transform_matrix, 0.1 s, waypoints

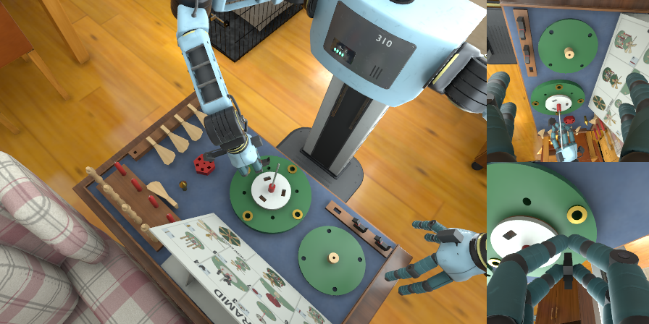R 424 -56 105, -26 17 -95, -56 -83 1, 0, tips 19 -6 130, 19 7 131, -19 11 132, -19 -11 132. L 414 346 251, 14 -33 -94, 99 6 12, 112, tips 19 66 131, 19 -66 131, -19 -66 131, -19 66 131. Base. Camera 727 169 884, -34 -28 -90, -68 73 3
right matrix: 0.785 -0.562 -0.260 0.424 -0.537 -0.827 0.167 -0.056 -0.309 0.008 -0.951 0.105; gripper: 0.000; thumb: 0.019 -0.006 0.130; index: 0.019 0.007 0.131; middle: -0.019 0.011 0.132; ring: -0.019 -0.011 0.132
left matrix: -0.020 0.990 0.137 0.414 0.943 0.065 -0.326 0.346 -0.332 0.123 -0.935 0.251; gripper: 0.112; thumb: 0.019 0.066 0.131; index: 0.019 -0.066 0.131; middle: -0.019 -0.066 0.131; ring: -0.019 0.066 0.131
base: 0.000 0.000 0.000

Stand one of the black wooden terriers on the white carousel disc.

right matrix: 0.810 -0.524 -0.262 0.436 -0.499 -0.852 0.159 -0.023 -0.307 0.002 -0.952 0.087; thumb: 0.019 -0.005 0.130; index: 0.019 0.004 0.129; middle: -0.019 0.004 0.129; ring: -0.019 -0.004 0.129
left matrix: -0.015 0.990 0.137 0.414 0.943 0.059 -0.327 0.346 -0.332 0.125 -0.935 0.251
